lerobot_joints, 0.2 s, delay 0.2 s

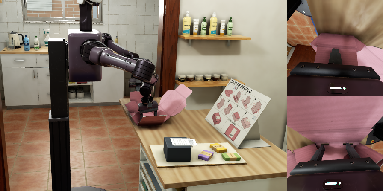R joints 79 47 -107 115 -61 -22 62, 405 -140 896, 15 10 -98, -99 0 -15, 69. L joints 83 65 -106 118 -41 12 52, 397 108 978, 0 -63 -78, 100 0 0, 0. Torso joints 817. Base. Camera -73 -1846 1583, 24 93 -29, 97 -24 4
{"right_j1.pos": 79.1, "right_j2.pos": 46.9, "right_j3.pos": -106.7, "right_j4.pos": 114.5, "right_j5.pos": -60.6, "right_j6.pos": -22.2, "right_j7.pos": 62.3, "right_grip.pos": 63, "left_j1.pos": 83.4, "left_j2.pos": 64.8, "left_j3.pos": -105.9, "left_j4.pos": 118.1, "left_j5.pos": -41.4, "left_j6.pos": 11.9, "left_j7.pos": 51.5, "left_grip.pos": 0, "t1.pos": 817.2, "forward.pos": 0.0, "left.pos": 0.0, "turn_left.pos": 0.0}

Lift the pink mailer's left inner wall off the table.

{"right_j1.pos": 78.1, "right_j2.pos": 47.0, "right_j3.pos": -107.3, "right_j4.pos": 114.4, "right_j5.pos": -58.6, "right_j6.pos": -24.0, "right_j7.pos": 61.4, "right_grip.pos": 63, "left_j1.pos": 83.2, "left_j2.pos": 60.2, "left_j3.pos": -104.8, "left_j4.pos": 118.2, "left_j5.pos": -42.3, "left_j6.pos": 8.6, "left_j7.pos": 55.5, "left_grip.pos": 0, "t1.pos": 816.5, "forward.pos": -0.1, "left.pos": 0.1, "turn_left.pos": 0.0}
